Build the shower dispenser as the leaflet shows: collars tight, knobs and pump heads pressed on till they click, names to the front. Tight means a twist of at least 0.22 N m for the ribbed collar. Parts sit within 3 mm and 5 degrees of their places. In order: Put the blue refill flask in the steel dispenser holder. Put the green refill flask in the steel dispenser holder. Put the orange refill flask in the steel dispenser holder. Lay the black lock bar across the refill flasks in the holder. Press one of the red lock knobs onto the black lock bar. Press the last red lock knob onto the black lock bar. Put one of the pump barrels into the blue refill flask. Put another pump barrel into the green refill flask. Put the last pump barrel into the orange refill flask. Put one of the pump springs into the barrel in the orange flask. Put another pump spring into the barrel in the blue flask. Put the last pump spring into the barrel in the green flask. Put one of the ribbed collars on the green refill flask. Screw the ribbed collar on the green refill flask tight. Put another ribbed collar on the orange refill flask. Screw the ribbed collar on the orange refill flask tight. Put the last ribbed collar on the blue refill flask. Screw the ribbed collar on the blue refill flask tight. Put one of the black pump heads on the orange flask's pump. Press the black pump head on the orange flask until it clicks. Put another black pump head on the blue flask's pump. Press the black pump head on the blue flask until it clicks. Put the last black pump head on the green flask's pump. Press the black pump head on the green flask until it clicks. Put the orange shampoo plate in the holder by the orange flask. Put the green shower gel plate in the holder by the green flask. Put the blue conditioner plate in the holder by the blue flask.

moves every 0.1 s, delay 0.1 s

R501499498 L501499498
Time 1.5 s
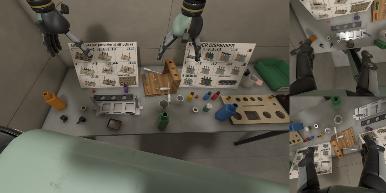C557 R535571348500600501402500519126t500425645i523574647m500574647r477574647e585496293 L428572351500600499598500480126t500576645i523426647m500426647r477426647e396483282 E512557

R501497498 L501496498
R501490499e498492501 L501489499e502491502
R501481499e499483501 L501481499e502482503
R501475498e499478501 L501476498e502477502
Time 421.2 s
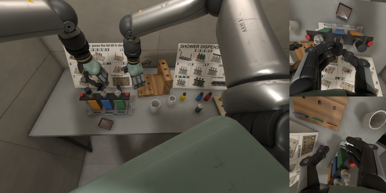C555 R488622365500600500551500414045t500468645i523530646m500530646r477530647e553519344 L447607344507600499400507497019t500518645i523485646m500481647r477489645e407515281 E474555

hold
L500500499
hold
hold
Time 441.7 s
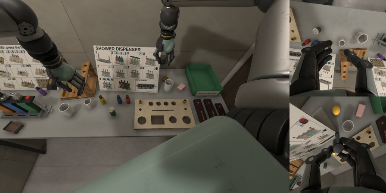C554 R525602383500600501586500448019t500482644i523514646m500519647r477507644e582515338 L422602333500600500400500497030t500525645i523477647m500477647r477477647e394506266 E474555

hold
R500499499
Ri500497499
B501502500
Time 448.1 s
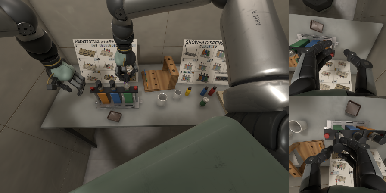C554 R477603358493600500401493493019t500482644i523514646m500518647r477506644e553515343 L422602333500600500400500497030t500525645i523477647m500477647r477477647e395506266 E474555

R498508497500504500500t500510496i500496499m500487495r500501501
R499503499500502501500t500508497i500497499r500502501
Rm500488496
hold
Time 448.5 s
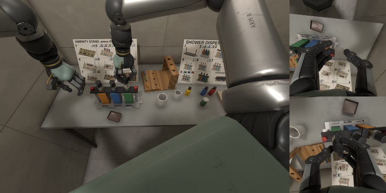C554 R476606357492600500400492497019t500482644i523514647m500518647r477508644e553516344 L422602333500600500400500497030t500525645i523477647m500477647r477477647e395506266 E474555

hold
hold
hold
R501500499
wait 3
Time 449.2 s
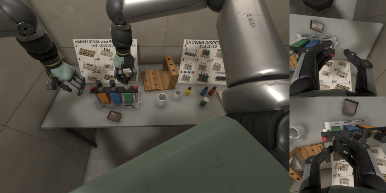C554 R476606357492600500400492497019t500482644i523514646m500518647r477508644e553516344 L422602333500600500400500497030t500525645i523477647m500477647r477477647e395506266 E474555

R500499500502499500500
R499500501504498499500
R497503501503498492500e471489494
R495506500502499486500e451485489
R494507499502499488500t500509497i500496499e456492491
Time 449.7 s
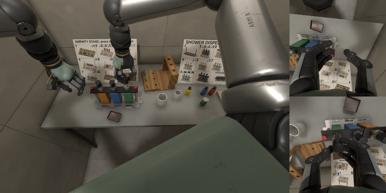C555 R475607358500600503400500495019t500482644i523514646m500518647r477508644e542512341 L422602333499600500400499497030t500525645i523477647m500477647r477477647e394506266 E474555

R496507498501500493500i500497499
R500505499
R503503499500500499500
R504501499
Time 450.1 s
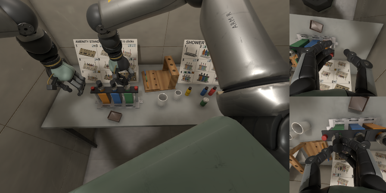C554 R475610358509599505401510495019t500482645i523514647m500518647r477508644e536513340 L422602333500600500400500497030t500525645i523477647m500477647r477477647e395506266 E474555

R504501499
R504501499500500501500
R503500499500500503500
R503500499500500506500
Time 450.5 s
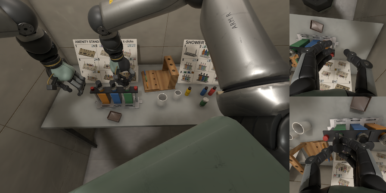C554 R476611358509600505401509494019t500482645i523514646m500518647r477508644e539513341 L422602333500600500400500497030t500525645i523477647m500477647r477477647e395506266 E474555

R503501499499500510500
R503502499499500511500
R502502499500500509500i500496499
R501501499500500505500t500511497m500487496r500499500e513510504
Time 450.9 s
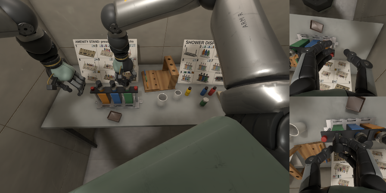C554 R476611358495600504400496494019t500481645i523514646m500518647r477508644e550515343 L422602333500600500400500497030t500525645i523477647m500477647r477477647e394506266 E474555

Rt500513495i500495498m500486495r500498499e504508503
hold
R499501498500500500500
R500501498
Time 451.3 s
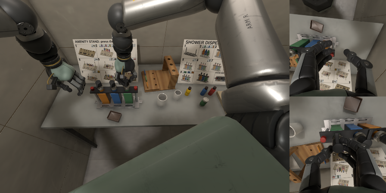C554 R476611358492600504400493494019t500482645i523513646m500518647r477507644e552517344 L422602333500600500400500497030t500525645i523477647m500477647r477477647e395506266 E474555

hold
hold
R500502499500500498500
R499503499499501497500t500519492i500492497m500483493r500496499
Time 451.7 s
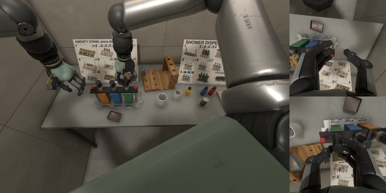C554 R476611358492600504400492494019t500482645i523513646m500518647r477507644e551517344 L422602333500600500400500497030t500525645i523477647m500477647r477477647e394506266 E474555

R499505498t500521491i500491497m500482493
R500507498500500499500
R501508498r500498499
R501510499
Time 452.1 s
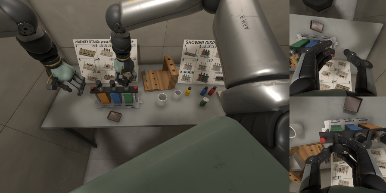C554 R476612358494600503400494495018t500482645i523513645m500517646r477503643e550517344 L422602333500600500400500497030t500525645i523477647m500477647r477477647e395506267 E474555

R501510499
R501510498t500522490i500491497m500486497
R501510498
hold
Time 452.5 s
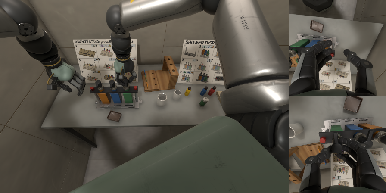C554 R475612359494600503400494495018t500482644i523512645m500518646r477502642e550518345 L422602333500600500400500497030t500525645i523477647m500477647r477477647e394507267 E474555

R501510499
hold
hold
R501507498t500516493i500493498m500488497
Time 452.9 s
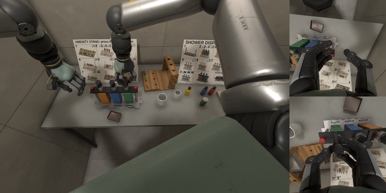C554 R475612359493600503400494495018t500483644i523513645m500518646r477502642e550518345 L422602333500600500400500497030t500525645i523477647m500477647r477477647e394507267 E474555

R501505498t500506498i500497499m500496499
Rt500499500i500499500m500499500
Ri500501500m500501500r500501500
Rt500499500r500502500
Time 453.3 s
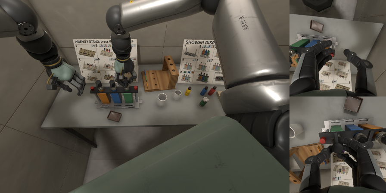C554 R476613358494600503400494495021t500481644i523514646m500520647r477502642e550518344 L422602333500600500400500497030t500525645i523477647m500477647r477477647e395506266 E474555

Ri500501500m500501500
Rt500497500i500503500m500502500r500504501
Rt500493500i500509500m500507500r500511502
Rt500488500i500513501m500510500r500518503
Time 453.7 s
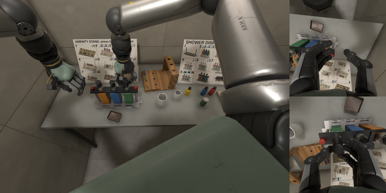C554 R476614358495600503400495495027t500478644i523518646m500523647r477507643e549518344 L422602333500600500400500497030t500525645i523477647m500477647r477477647e395506266 E474555

Rt500492500i500509501m500506500r500518503
Rt500497500m500502500r500513502
Rm500499500
R501497499i500499500m500498500r500500501
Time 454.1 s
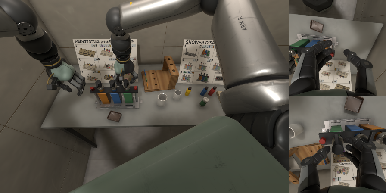C554 R476614358495600503400495495040t500471644i523526646m500528647r477525646e549518344 L422602333500600500400500497030t500525645i523477647m500477647r477477647e395506266 E474555

R500487499t500504501i500497500m500495500
R499478499t500502500i500499500m500499500r500500501
R491478497499500497500t500509498i500495499m500495499r500496499
R483486495498500495500t500502500i500498500m500498500r500499500e468490493
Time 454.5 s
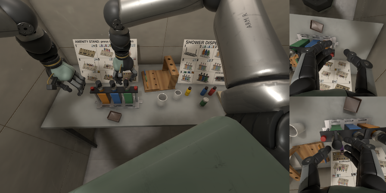C554 R474607357496600502400496495033t500474644i523524646m500525646r477524647e547515343 L422602333500600500400500497030t500525645i523477647m500477647r477477647e394506266 E474555

R483498495498500496500t500504499m500497499r500497499
R490507496499500498500t500509498i500496499m500495499r500495499
R498510498t500499500i500501500m500500501r500501500
R501509498t500496502m500501501
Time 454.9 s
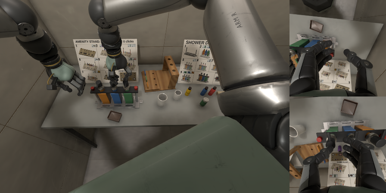C554 R470607356500600501400500495022t500481642i523521646m500521646r477520646e540514342 L422602333500600500400500497030t500525645i523477647m500477647r477477647e395506266 E474555

R502508498t500492503i500502501
Rt500493503
Rt500493503
hold
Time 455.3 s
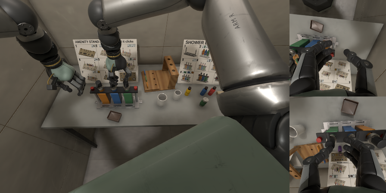C554 R469608357501600501400501495028t500477644i523523647m500523647r477523646e539515342 L422602333500600500400500497030t500525645i523477647m500477647r477477647e395506267 E474555

R501504498t500492503i500502500m500503500r500502501 L499499498
R502495499t500488502i500506500m500506500r500506500 L491497494
R503486500499502500500t500484501i500508500m500508500r500508500e501489495 L480495490
R509487507501509498500t500491500e499485493 L469493484
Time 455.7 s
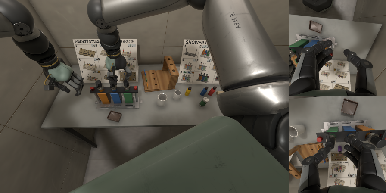C555 R470605356501600500400501496043t500467646i523528647m500528647r477528647e539512340 L417601330500600500400500497030t500525645i523477647m500477647r477477647e392506263 E474555

R516496514503518495500t500499499e496493496 L461491479
R523511520504524493500 L456490477
R525523524505527492500t500503499 L456490478
R526530526506528493500 L458491480
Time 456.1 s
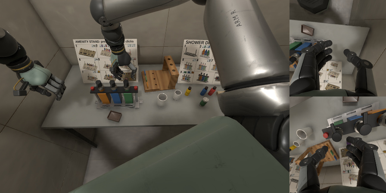C554 R479609366511599503405509529048t500465645i523531647m500531647r477531647e538513341 L399597322500600500400500497030t500525645i523477647m500477647r477477647e383505251 E474555

R527533524508527493500 L462492481e490498479
R527534523509526493500 L472493485
R526534523509526493500 L482494489
R524535522509524494500e487527505 L491497493
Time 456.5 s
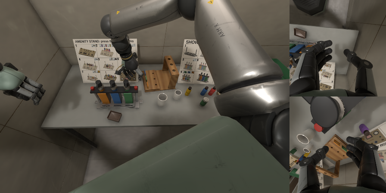C554 R490624376524597508426513566047t500466645i523531647m500531647r477531647e535524344 L386594315500600500400500497030t500525645i523477647m500477647r477477647e379504242 E474555

R522538520509522495500e487528504 L496498497
R518539516508518496500e488529503 L499499499
R514537511507513497500
R509529506505507499500
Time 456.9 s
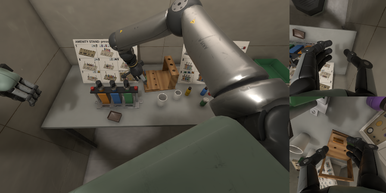C554 R498641384532594510448508585047t500466645i523531647m500531647r477531647e530536345 L384595315500600500400500497030t500525645i523477647m500477647r477477647e379504241 E474555

R504519503502503500500
R502509501501502500500
R502505499
hold
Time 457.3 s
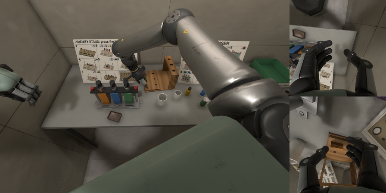C554 R499647385533594511451507587047t500466645i523531647m500531647r477531647e529541346 L384594315500600500400500497030t500525645i523477647m500477647r477477647e379504241 E474555

hold
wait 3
L503499500
hold
hold
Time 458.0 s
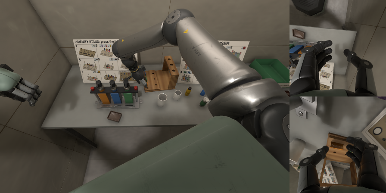C554 R499647385533594511451507587047t500466645i523531647m500531647r477531647e529541346 L385594315500600500400500497030t500525645i523477647m500477647r477477647e379504242 E474555

hold
R502510499
R505519499500499500500
R509516500
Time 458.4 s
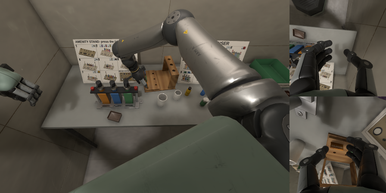C554 R499650385533594511451507587047t500466645i523531647m500531647r477531647e529544346 L385594315500600500400500497030t500525645i523477647m500477647r477477647e379504242 E474555

R512507501
R510502500
hold
hold
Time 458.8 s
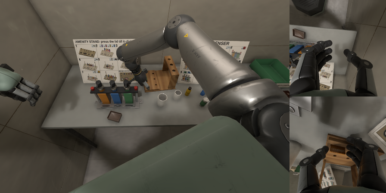C554 R503654386533594512450507587047t500466645i523531647m500531647r477531647e532544347 L385594315500600500400500497030t500525645i523477647m500477647r477477647e379504242 E474555

hold
hold
Rm500499500
Rt500504500i500496500m500496500r500496500
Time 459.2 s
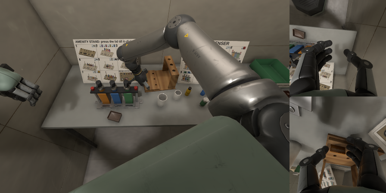C554 R503653386533594512450507587047t500466645i523531647m500531647r477531647e532544347 L385594315500600500400500497030t500525645i523477647m500477647r477477647e379504242 E474555

Rt500505500i500495500m500495500r500495500
Rt500505500i500495500m500495500r500495500
Rt500505500i500495500m500495500r500495500
Rt500501500i500499500m500499500r500499500
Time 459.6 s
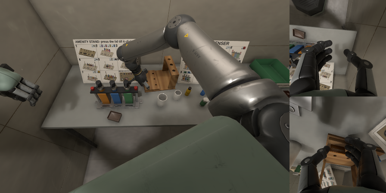C554 R503653386533594512450507587037t500470645i523526647m500525647r477527647e532544347 L385594315500600500400500497030t500525645i523477647m500477647r477477647e379504242 E474555

Rt500505498i500498499m500498499r500497499
Rt500510497i500496498m500496498r500494498
Rt500512496i500495498m500495498r500493498
Rt500510497r500492498
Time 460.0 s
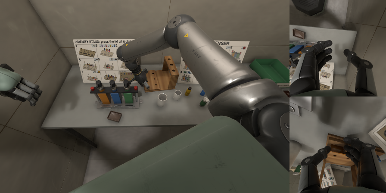C554 R503653386533594512450507587030t500474644i523522645m500522645r477528647e532544347 L385594315500600500400500497030t500525645i523477647m500477647r477477647e379504242 E474555

Rt500510498i500497500m500497500r500489498
hold
Ri500498500m500498500r500488497
Rm500498500r500487497
Rt500508498i500499500m500499500
Rt500507498r500490498
R501500500t500506499i500501501m500501501
Rr500491499
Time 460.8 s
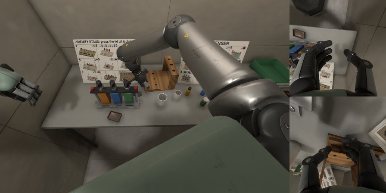C554 R503653386533594511450507587026t500474644i523518645m500518645r477529647e532544347 L385594315500600500400500497030t500525645i523477647m500477647r477477647e379504242 E474555

Rt500505499m500501500r500490498
Rt500505499i500501500m500501500r500492499
Rt500504499i500501500
R501497499i500502500m500502500r500493498
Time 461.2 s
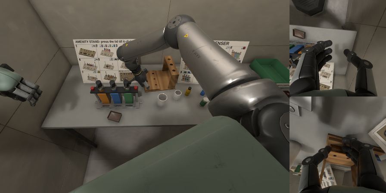C554 R503654386533594512450507587028t500473645i523520646m500519646r477528647e532544347 L385594315500600500400500497030t500525645i523477647m500477647r477477647e379504242 E474555

R501489499t500504499
R498479499500500501500r500492498e500486499
R489469496500499501500t500505499e494482497
R482462493500497500500t500506499i500499500m500499500r500491498e490480495
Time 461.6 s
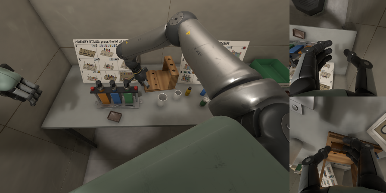C555 R502647386532594512450506586030t500473645i523521646m500521646r477528647e532538346 L385594315500600500400500497030t500525645i523477647m500477647r477477647e379504242 E474555

R481456489499494501500t500507498e494473494
R483451486499491502500i500498500r500490498e499465493
R484451482499488502500m500499500e500460490
R482453480498486502500e499462488
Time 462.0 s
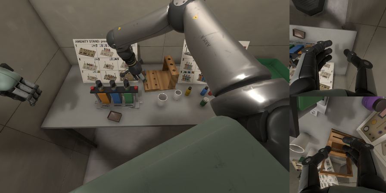C554 R493628381529595515441506580029t500474645i523520646m500520646r477528647e533523343 L385594315500600500400500497030t500525645i523477647m500477647r477477647e379504242 E474555

R480454478498484502500t500506499r500492498e498465486
R478456476499484502500e495463482
R477458475499483502500t500505499i500501500m500501500e494465481
R475460474500482502500t500504499e495471482
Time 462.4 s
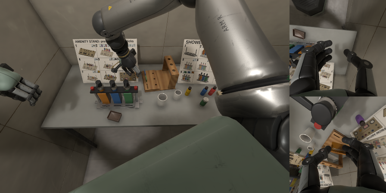C554 R484608371522596520423505563028t500474645i523520646m500519645r477528647e532506336 L385594315500600500400500497030t500525645i523477647m500477647r477477647e379504242 E474555

R472470471500479502500e493479485
R468480467501475502500i500501500
R465491464502473501500
R463498462503473500500t500505499r500491498
